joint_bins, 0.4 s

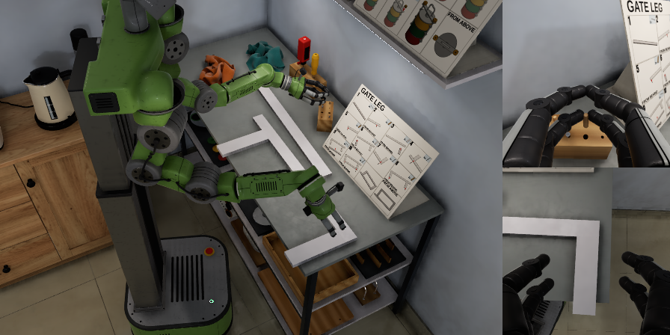R joints 14 -23 81 49 49 -109 88, 552 -249 157, 34 16 -93, 42 -91 -1, 90, tips 18 -53 146, 18 53 147, -18 52 147, -18 -53 147. L joints 33 -9 48 49 82 -56 29, 660 366 150, 92 -22 -32, -23 -97 0, 0, tips 19 5 146, 18 -7 146, -18 -9 147, -18 9 147. Torso joints 747. Base. Camera 229 -1220 1463, 6 68 -73, 100 -9 -1

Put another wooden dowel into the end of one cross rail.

129 128 128 128 129 128 127 183 128 128 128 128 128 128 128 128 128 128 128 128 127 127 129 129 127 129 129 0 128 128 128 128 128 128 128 128 128 128 128 128 128 123 89 136
